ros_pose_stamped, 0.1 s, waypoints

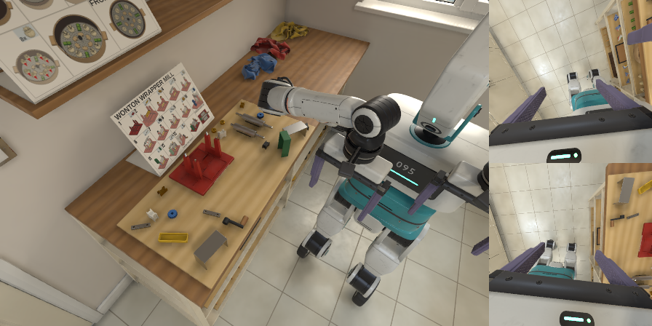R 362 -80 1198, 0 0 -100, 0 -100 0, 128. L 270 138 1207, 0 0 -100, 0 -100 0, 128. Base. Camera 787 13 1773, -46 -45 -77, -70 72 0
right_pose: {position: {x: 0.3621, y: -0.0799, z: 1.1980}, orientation: {x: -1.000, y: 0.000, z: -0.001, w: 0.000}}
right_gripper: {position: 0.1280}
left_pose: {position: {x: 0.2699, y: 0.1376, z: 1.2069}, orientation: {x: 1.000, y: 0.000, z: 0.001, w: 0.001}}
left_gripper: {position: 0.1280}
base: {forward: 0.0000, left: 0.0000, turn_left: 0.000}

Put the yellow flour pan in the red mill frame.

right_pose: {position: {x: 0.3645, y: -0.0796, z: 1.1974}, orientation: {x: -1.000, y: 0.000, z: 0.000, w: 0.001}}
left_pose: {position: {x: 0.2724, y: 0.1374, z: 1.2063}, orientation: {x: 1.000, y: 0.000, z: 0.000, w: 0.001}}
base: {forward: 0.0401, left: -0.0007, turn_left: -0.042}
